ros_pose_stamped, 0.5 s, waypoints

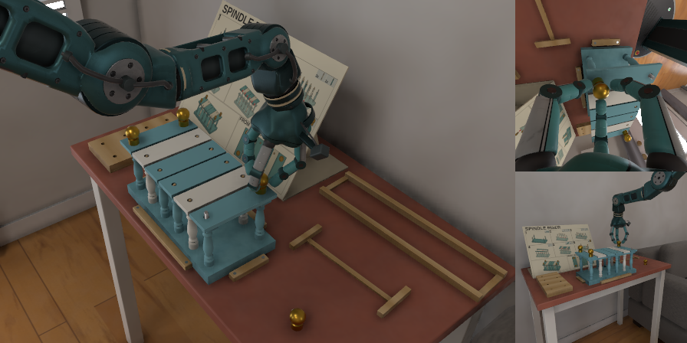R 494 303 166, -28 0 -96, -96 1 28, 33, tips 0 -25 152, 22 12 152, -22 12 152. Base. Camera 371 -430 763, 12 78 -62, 99 -15 1
pose: {position: {x: 0.4937, y: 0.3028, z: 0.1657}, orientation: {x: 0.696, y: -0.704, z: -0.100, w: 0.102}}
gripper: {position: 0.0333}
thumb: {thumb_x: 0.0000, thumb_y: -0.0250, thumb_z: 0.1522}
index: {index_x: 0.0216, index_y: 0.0125, index_z: 0.1520}
middle: {middle_x: -0.0216, middle_y: 0.0125, middle_z: 0.1524}
base: {forward: 0.0000, left: 0.0000, turn_left: 0.000}

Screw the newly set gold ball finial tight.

pose: {position: {x: 0.4939, y: 0.3012, z: 0.1656}, orientation: {x: 0.711, y: -0.688, z: -0.098, w: 0.103}}
gripper: {position: 0.0291}
thumb: {thumb_x: 0.0000, thumb_y: -0.0220, thumb_z: 0.1522}
index: {index_x: 0.0196, index_y: 0.0110, index_z: 0.1520}
middle: {middle_x: -0.0186, middle_y: 0.0110, middle_z: 0.1524}
